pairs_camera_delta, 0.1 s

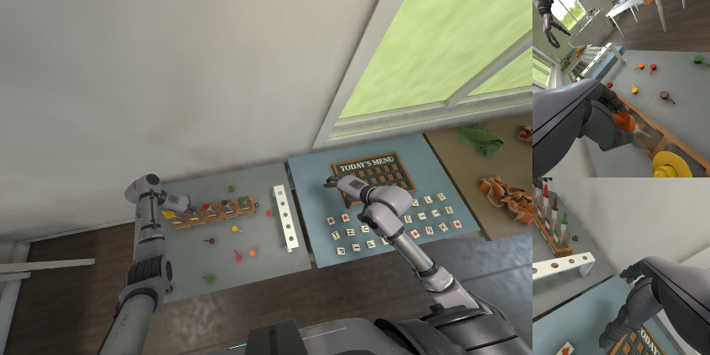R 285 69 722, 0 36 93, -60 -75 29, 96, tips 15 -12 123, 26 105 124, 5 106 125, -16 106 122, -40 102 103. L -370 151 840, -1 35 94, -99 -16 5, 29, tips 16 -24 124, 22 -69 125, 5 -68 125, -12 -43 56, -28 -40 51. Base. Camera 1789, 0 -36 -93

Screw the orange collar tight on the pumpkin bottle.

R: position x=+0 y=+0 z=+0 rotation rx=-0.1 ry=+0.0 rz=+0.0 thumb thumb_x=+0 thumb_y=+0 thumb_z=+0 index index_x=+0 index_y=+0 index_z=+0 ring ring_x=+0 ring_y=+0 ring_z=+0 | L: position x=+1 y=+0 z=+0 rotation rx=-1.0 ry=+11.2 rz=+28.9 grip=-15 thumb thumb_x=+2 thumb_y=-26 thumb_z=-8 index index_x=-1 index_y=+15 index_z=-4 middle middle_x=+0 middle_y=+11 middle_z=-4 ring ring_x=+0 ring_y=+1 ring_z=+1 little little_x=+0 little_y=+0 little_z=+0 | base forward=+0 left=+0 turn_left=+0.0
